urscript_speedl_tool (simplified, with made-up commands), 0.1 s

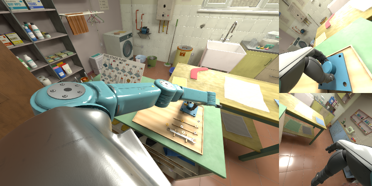R 536 317 -240, 0 100 0, 92 0 39, 96, tips 15 -12 123, 21 106 124, 4 106 125. L 377 553 424, 0 100 0, -11 0 -99, 41, tips 16 -18 125, 24 -74 125, 6 -73 126. Base. Head 53 45. Camera 1459, 0 70 71, 100 0 0

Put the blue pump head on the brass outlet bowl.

right: speedl(in_tool([0.000, 0.000, 0.000, 0.00, 0.00, 0.00]), a=5)
right: rq_move(0)
right: set_thumb([0.000, 0.000, 0.000])
right: set_index([0.000, 0.000, 0.000])
right: set_middle([0.000, 0.000, 0.000])
left: speedl(in_tool([0.000, 0.000, 0.000, 0.00, 0.00, 0.00]), a=5)
left: rq_move(132)
left: set_thumb([0.000, 0.025, 0.000])
left: set_index([0.001, -0.026, 0.000])
left: set_middle([0.000, -0.031, 0.003])
set_base([0.000, 0.000, 0.00])
set_head([0.00, 0.00])
